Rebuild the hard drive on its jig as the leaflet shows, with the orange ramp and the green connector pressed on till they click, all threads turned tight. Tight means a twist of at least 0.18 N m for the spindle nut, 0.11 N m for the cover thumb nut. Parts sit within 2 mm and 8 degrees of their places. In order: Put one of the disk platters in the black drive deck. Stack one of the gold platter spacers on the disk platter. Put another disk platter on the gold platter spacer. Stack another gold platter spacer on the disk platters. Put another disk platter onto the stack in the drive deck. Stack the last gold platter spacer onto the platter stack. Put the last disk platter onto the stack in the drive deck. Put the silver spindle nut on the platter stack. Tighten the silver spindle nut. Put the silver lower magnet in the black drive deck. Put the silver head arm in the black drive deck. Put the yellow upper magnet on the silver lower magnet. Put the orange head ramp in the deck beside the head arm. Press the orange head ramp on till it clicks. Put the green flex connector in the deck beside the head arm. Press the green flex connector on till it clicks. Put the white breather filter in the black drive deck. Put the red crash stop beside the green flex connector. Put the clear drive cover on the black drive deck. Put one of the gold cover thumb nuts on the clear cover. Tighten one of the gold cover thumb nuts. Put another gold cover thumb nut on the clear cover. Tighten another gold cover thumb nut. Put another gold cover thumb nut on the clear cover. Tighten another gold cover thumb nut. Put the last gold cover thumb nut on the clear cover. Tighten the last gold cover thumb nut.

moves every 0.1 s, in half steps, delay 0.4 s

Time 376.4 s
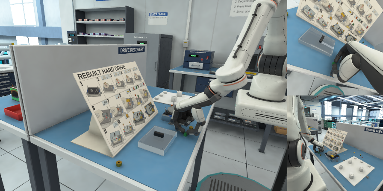C518 R546596412503600498421504561000t524551654i526579657m509562603r486557591l470556583e623447436

R502484501t501508496i501493496m500501497r500501497
R502488501
Rt501509496i501492496m500501498r499501498l501501498
hold
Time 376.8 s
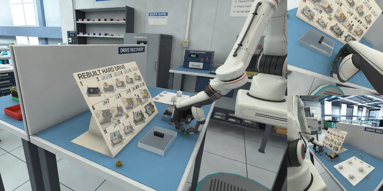C518 R546594412503600498421504561000t524552655i526579657m509562597r486558587l469557578e624446437

Rt502511495i502490495m500500497r500501498l500501498
hold
Rt502512494i502489494m500500497r500501497l500500498
hold
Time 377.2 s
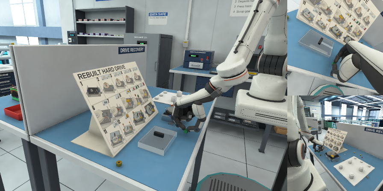C518 R546592412503600498421504561000t524552655i526579657m509563594r486559584l469558576e625446438

hold
R503484514500514500500m500501498r499501499l500501499
R504470528502528501500
R505460541502540501500
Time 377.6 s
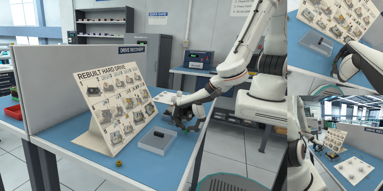C518 R546592412503600498421504561000t524552655i526579657m509563591r486560581l469558574e625446438

R507458549500548500500
R508452559500556500500
R510450572501564498500
R507460587501566498500
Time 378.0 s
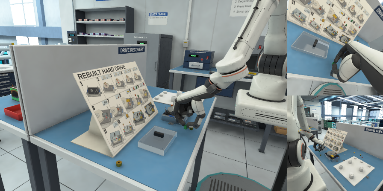C518 R547588416502600499430503571000t524552655i526579657m509564589r485561580l468559573e626445439

R504470599501566498500
R505480609501566498500
R504488615501566498500
R502498614504562498500
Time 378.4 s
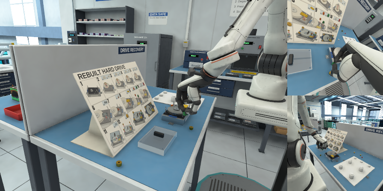C518 R548578429501600497466503594000t524552655i526579657m509564589r485561580l468559573e627443444

R501502612504558498500
R503508601503550499500
R504514588501544498500
R503522556503528499500
